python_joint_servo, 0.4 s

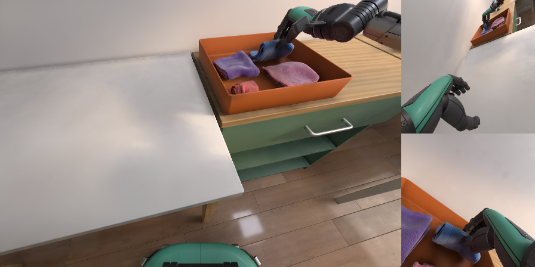R joints 111 56 -86 84 55 -29 36, 792 -269 886, 53 10 -84, 82 16 54, 4, tips 15 35 125, 22 54 127, 1 53 126, -13 49 122, -28 49 110. L joints -20 67 80 108 110 -91 -30, 415 470 931, 12 -9 -99, -82 55 -15, 66, tips 15 -6 124, 21 -88 125, 4 -88 125, -12 -88 121, -27 -88 110. Torso joints 82. Base. Head 0 32. Camera 244 0 1088, 60 0 -80, 0 -100 0
right.servo_j([1.939, 0.975, -1.504, 1.460, 0.961, -0.502, 0.636])
right.gripper.move(0.004)
right.move_thumb(0.015, 0.035, 0.125)
right.move_index(0.022, 0.054, 0.127)
right.move_middle(0.001, 0.053, 0.126)
right.move_ring(-0.013, 0.049, 0.122)
right.move_little(-0.028, 0.049, 0.110)
left.servo_j([-0.343, 1.177, 1.394, 1.880, 1.918, -1.589, -0.517])
left.gripper.move(0.066)
left.move_thumb(0.015, -0.006, 0.124)
left.move_index(0.021, -0.088, 0.125)
left.move_middle(0.004, -0.088, 0.125)
left.move_ring(-0.012, -0.088, 0.121)
left.move_little(-0.027, -0.088, 0.110)
torso.move(0.082)
base.move(0.000, 0.000, 0.000)
head.move(-0.001, 0.559)

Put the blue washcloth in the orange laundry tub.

right.servo_j([1.919, 0.994, -1.502, 1.488, 0.935, -0.502, 0.660])
right.gripper.move(0.000)
right.move_thumb(0.020, 0.073, 0.107)
right.move_index(0.019, 0.031, 0.116)
right.move_middle(0.004, 0.040, 0.120)
right.move_ring(-0.012, 0.048, 0.121)
right.move_little(-0.028, 0.050, 0.109)
left.move_thumb(0.015, -0.007, 0.124)
left.move_middle(0.004, -0.087, 0.125)
left.move_little(-0.028, -0.089, 0.110)
